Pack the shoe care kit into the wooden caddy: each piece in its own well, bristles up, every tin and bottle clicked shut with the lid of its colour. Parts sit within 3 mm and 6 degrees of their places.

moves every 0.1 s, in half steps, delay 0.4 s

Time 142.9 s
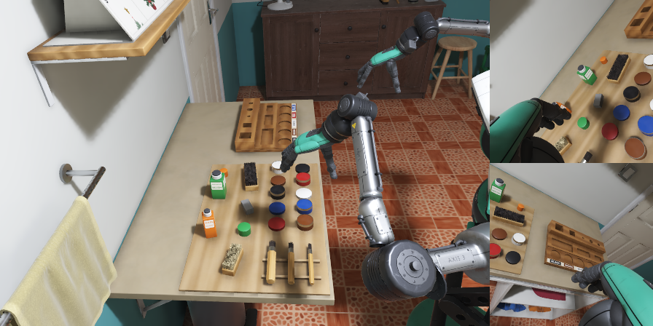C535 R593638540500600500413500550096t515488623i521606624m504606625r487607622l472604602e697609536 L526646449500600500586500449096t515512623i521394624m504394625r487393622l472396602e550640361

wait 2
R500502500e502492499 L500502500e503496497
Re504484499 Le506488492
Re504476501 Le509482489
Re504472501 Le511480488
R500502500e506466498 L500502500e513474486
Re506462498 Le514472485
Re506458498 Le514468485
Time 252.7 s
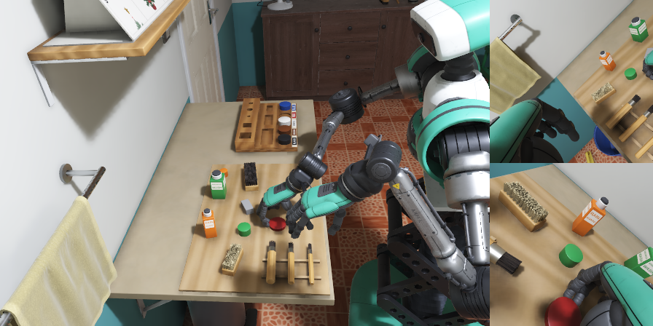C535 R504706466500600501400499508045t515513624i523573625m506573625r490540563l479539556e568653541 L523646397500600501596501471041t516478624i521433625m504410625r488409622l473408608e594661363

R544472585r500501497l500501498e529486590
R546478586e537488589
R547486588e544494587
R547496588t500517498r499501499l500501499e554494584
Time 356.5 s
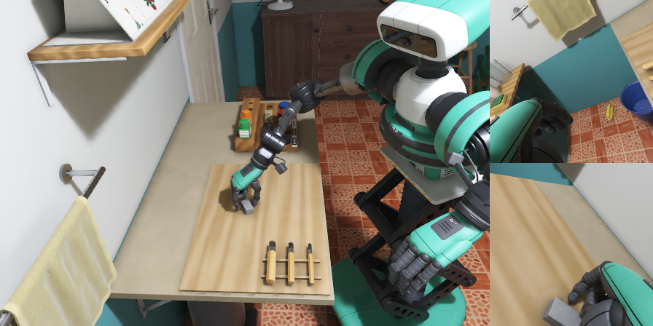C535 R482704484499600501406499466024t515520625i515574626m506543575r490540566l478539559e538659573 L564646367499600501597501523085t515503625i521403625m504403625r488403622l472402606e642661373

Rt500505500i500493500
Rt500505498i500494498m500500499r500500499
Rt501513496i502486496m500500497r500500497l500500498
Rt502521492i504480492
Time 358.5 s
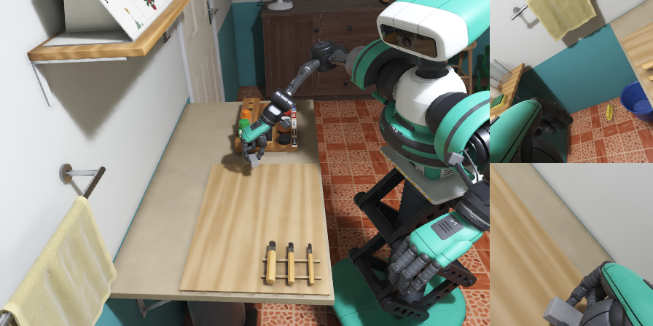C535 R490688532495600503402496479010t515529624i515564625m507545563r490541557l478541551e565629607 L563646367499600501597501523085t515503625i521403625m504403625r488403622l472402606e642661373

R518486609501510502500
R518490611502508501500
R520494609502508501500
R520496609501510502500
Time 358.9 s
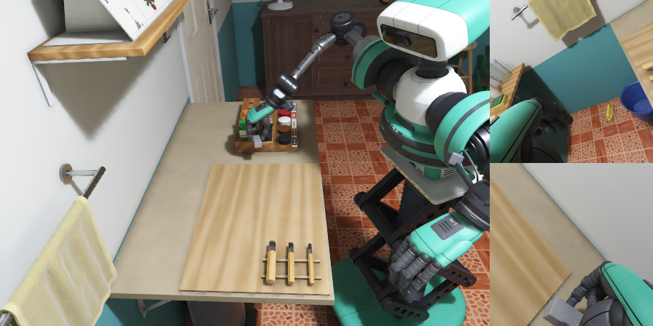C535 R494684555493600504401494485010t515529624i515564625m507545563r490543556l478542551e583608610 L564646367499600501597501523085t515503625i521403625m504403625r488403622l472402606e642661373

R518500609501510502500
R518504609503508503500
R518508609503508503500
R518510609503510503500
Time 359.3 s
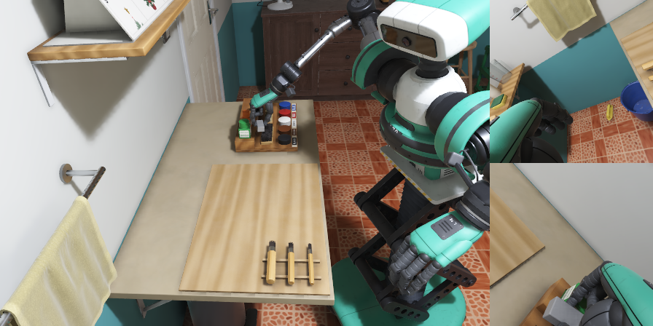C535 R498683579492600505401492492010t515529624i515564625m507545563r490543556l478542550e595595607 L564646367499600501597501523085t515503625i521403625m504403625r488403622l472402606e642661373

R518512609502510501500
R517514608501508502500
R517514608501508504500
R517516608503508503500
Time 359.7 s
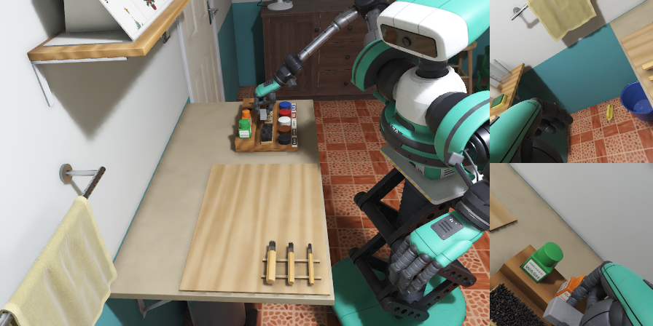C535 R502684602490599507401490498010t515529624i515564625m507545563r490543556l478542550e598588603 L564646367499600501597501523085t515503625i521403625m504403625r488403622l472402606e642661373

R518516609503508503500
R519518605501510504500
R516520597501510504500
R512528576
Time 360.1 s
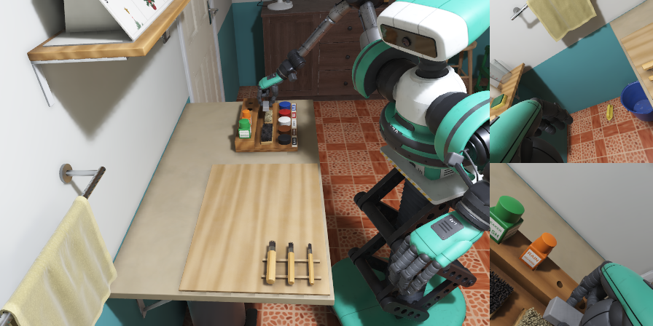C535 R506688626488599509401488504010t515529624i515564625m507545563r490543556l478542550e587581599 L563646367499600501597501523085t515503625i521403625m504403625r488403622l472402606e642661373

R506538540
R501536512502502499500
R501518502
hold
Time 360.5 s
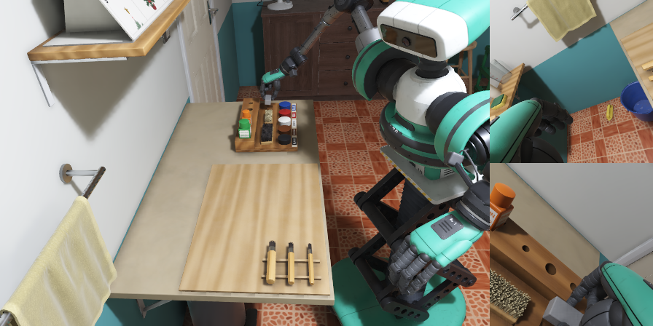C535 R510693646487599510401486510010t515529624i515564625m507545563r490543556l478542550e580587602 L564646367499600501597501523085t515503625i521403625m504403625r488403622l472402606e642661374

hold
hold
hold
hold
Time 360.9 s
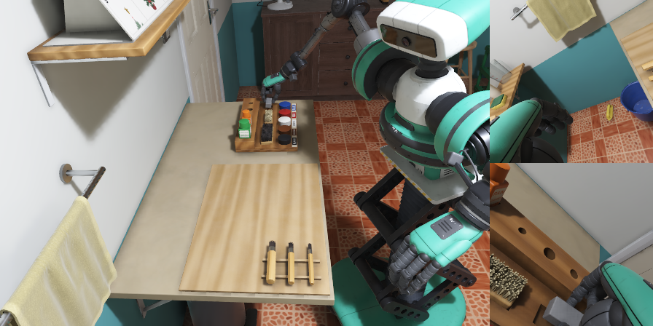C535 R510697648487599511401486510010t515529624i515564625m507545563r490543556l478542550e580591604 L564646367499600501597501523085t515503625i521403625m504403625r488403622l472402606e642661373

hold
R498498501
hold
R500500500498500501500
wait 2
R502504499
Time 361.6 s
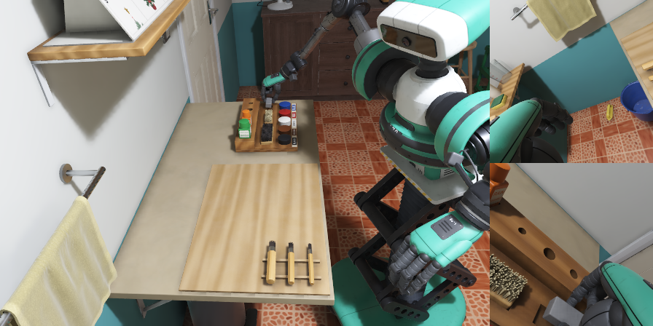C535 R510697648487599511401486510010t515529624i515564625m507545563r490543556l478542550e580591604 L564646367499600501597501523085t515503625i521403625m504403625r488403622l472402606e642661373

R502510499500498500500
R502512499
R502512499502498499500
R503510497
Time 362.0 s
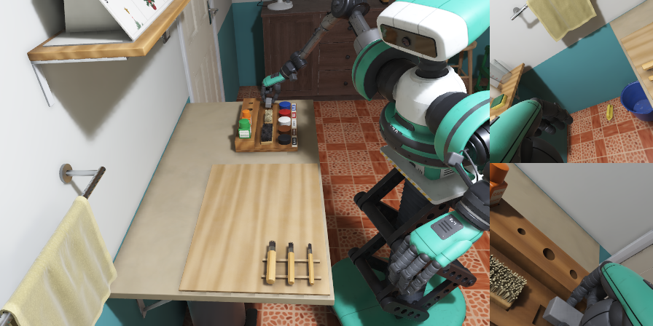C535 R510697648487599510402486510010t515529624i515564625m507545563r490543556l478542550e580591604 L564646367499600501597501523085t515503625i521403625m504403625r488403622l472402606e642661373

R505506494
R506504492
R507504494498500501500
R501504498494500493500
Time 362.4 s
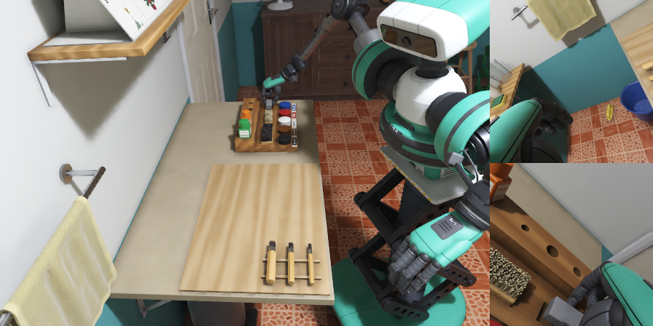C535 R510700647487599511401486509010t515529624i515564625m507545563r490543556l478542550e580593605 L563646367499600501597501523085t515503625i521403625m504403625r488403622l472402606e642661373

R497506503487500485500
R493510504486500481500
R493512504487500483500
R495510504493500490500
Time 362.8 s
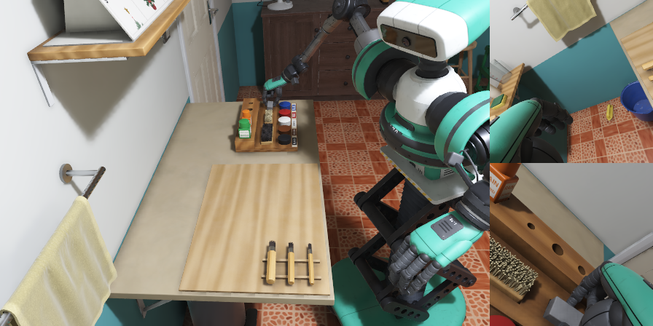C535 R511701646488599509401488509010t515530624i515565626m507545563r490543556l478542550e579593605 L564646367499600501597501523085t515503625i521403625m504403625r488403622l472402606e642661373

R499508502
R501508502
hold
hold
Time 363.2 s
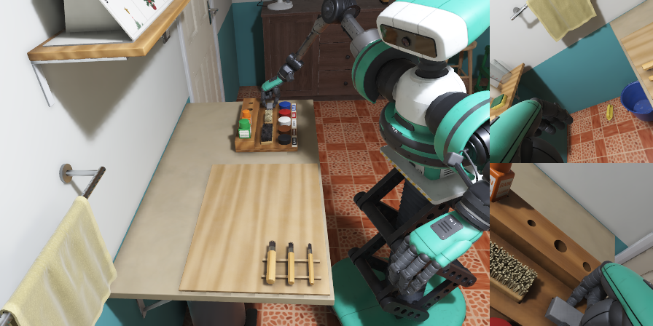C535 R510703647499600501400499510010t515530624i515564625m507545563r490543556l478542550e569594602 L563646367499600501597501523085t515503625i521403625m504403625r488403622l472402606e642661373

Rt501516496i503483495
R501510502t500506499i501494499
Rt500499500i500501500
Rt500499500i500502500
